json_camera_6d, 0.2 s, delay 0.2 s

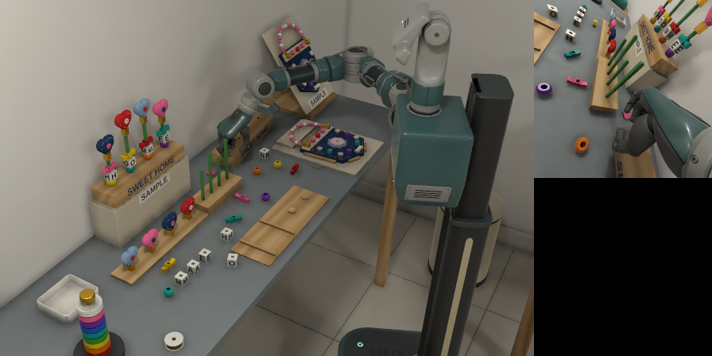R -97 -69 2000, 0 82 57, -82 33 -47, 18, tips 17 24 106, 17 71 108, 6 43 75, -10 40 66, -21 39 60. Base. Camera 1155, 0 -82 -57
{"arm": {"position": [-0.097, -0.069, 2.000], "rotation": [0.572, 0.464, -0.676, -0.820, 0.326, -0.470], "gripper": 0.018, "thumb": [0.017, 0.024, 0.106], "index": [0.017, 0.071, 0.108], "middle": [0.006, 0.043, 0.075], "ring": [-0.010, 0.040, 0.066], "little": [-0.021, 0.039, 0.060]}, "base": [0.000, 0.000, 0.000]}

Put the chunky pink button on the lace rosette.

{"arm": {"position": [-0.136, -0.059, 2.005], "rotation": [0.792, 0.348, -0.502, -0.611, 0.452, -0.650], "gripper": 0.018, "thumb": [0.017, 0.024, 0.106], "index": [0.017, 0.071, 0.108], "middle": [0.006, 0.043, 0.074], "ring": [-0.010, 0.040, 0.066], "little": [-0.021, 0.039, 0.060]}, "base": [0.000, 0.000, 0.000]}
